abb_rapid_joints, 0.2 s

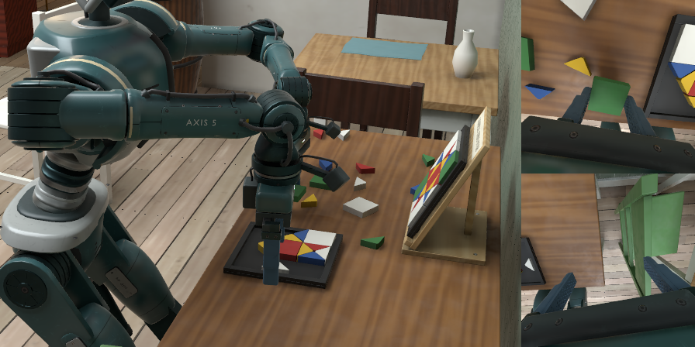R joints -14 112 16 106 110 -85 20, 386 -428 220, 0 0 -100, 0 -100 0, 110. L joints 81 41 -92 118 -100 86 62, 381 132 65, 1 0 -100, -26 -96 0, 54. Torso joints 361. Base. Camera 449 -1470 818, -7 91 -41, 100 9 2
T_ROB_R: MoveAbsJ [-14.4,111.7,15.9,105.5,110.4,-84.9,20.3], vmax, fine, tool0;
T_ROB_R: g_MoveTo 110.0;
T_ROB_L: MoveAbsJ [80.6,41.5,-91.8,117.9,-100.4,85.9,61.6], vmax, fine, tool0;
T_ROB_L: g_MoveTo 54.3;
Set_torso [361.4];
Set_base [0.0,0.0,0.0];

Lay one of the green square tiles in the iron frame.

T_ROB_R: MoveAbsJ [-14.3,111.7,15.9,105.5,110.4,-85.0,20.3], vmax, fine, tool0;
T_ROB_L: MoveAbsJ [80.2,30.6,-91.7,117.1,-101.1,87.7,74.5], vmax, fine, tool0;
T_ROB_L: g_MoveTo 49.4;
Set_base [0.2,0.0,0.0];
